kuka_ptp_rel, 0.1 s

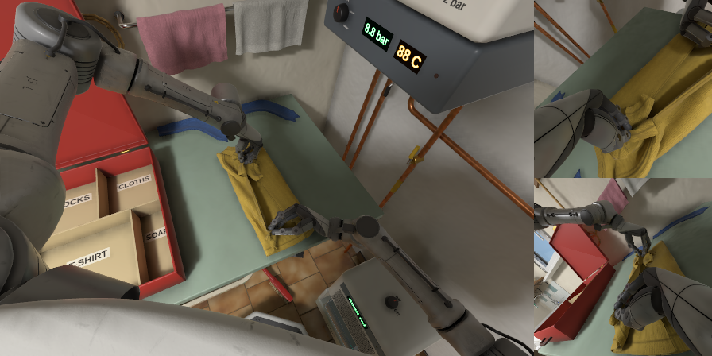R joints 13 27 -44 104 98 -42 9, 399 65 46, -58 78 -24, 80 60 -1, 0, tips 18 47 133, 26 60 136, 6 58 135, -11 53 132. L joints 78 51 -110 96 83 -35 5, 624 231 42, -19 32 -93, -49 79 37, 0, tips 18 -48 132, 25 -61 136, 6 -59 134, -11 -56 132. Torso joints 850. Base. Head 14 54. Camera 126 19 688, 56 14 -82, 25 -97 0

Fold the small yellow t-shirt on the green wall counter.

R: PTP_REL {A1 -0.06, A2 -0.10, A3 -0.21, A4 0.18, A5 -0.34, A6 0.21, A7 0.25}
L: PTP_REL {A1 0.14, A2 -0.47, A3 0.20, A4 -0.42, A5 0.35, A6 -0.25, A7 -0.08}
L: GRIP(0.2)
